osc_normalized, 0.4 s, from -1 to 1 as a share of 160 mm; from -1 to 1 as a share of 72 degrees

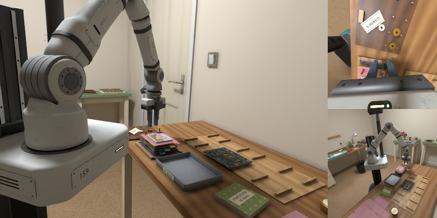R 131 483 81, 0 0 -100, 47 88 0, 25. Base. Camera 477 -403 363, -31 93 -22, 94 32 4

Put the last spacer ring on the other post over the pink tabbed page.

[-0.235, 0.149, -0.048, -0.002, -0.003, 0.210, 0.54, 0.000, 0.000, 0.000]
